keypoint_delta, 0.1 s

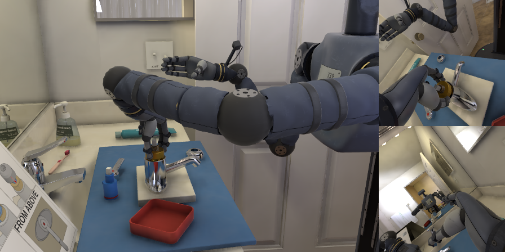R -32 163 1097, -60 5 -80, -77 -30 56, 96, tips 15 -12 123, 21 106 124, 4 106 125, -13 107 122, -28 104 102. L -90 336 837, 1 100 0, -44 0 -90, 42, tips 15 -20 124, 24 -76 125, 6 -78 125, -10 -40 64, -21 -39 57. Base. Camera 453, 0 31 95, 100 1 0

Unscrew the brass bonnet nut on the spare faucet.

R500500499 L500500500521500508475500489t501486497i499510498m500508498r500500497l501499498 B500500500
